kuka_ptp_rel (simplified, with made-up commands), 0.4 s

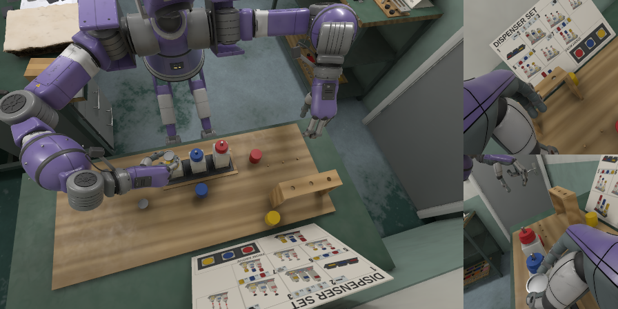R joints 118 47 -83 83 145 -76 -10, 471 -83 166, -71 39 -59, 50 87 -3, 15, tips 15 25 124, 15 67 125, 6 45 62, -10 42 56. L joints 151 78 -91 111 91 -79 24, 492 322 240, 0 0 -100, -98 19 0, 50, tips 15 -14 124, 24 -79 125, 6 -79 125, -10 -40 66. Torso joints 345. Base. Camera 767 -14 766, -39 17 -90, 26 96 7

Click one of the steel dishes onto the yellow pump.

R: PTP_REL {A1 -1.20, A2 -0.04, A3 -0.01, A4 -0.05, A5 -0.48, A6 0.46, A7 -0.89}
R: GRIP(0.1)
L: GRIP(50.0)
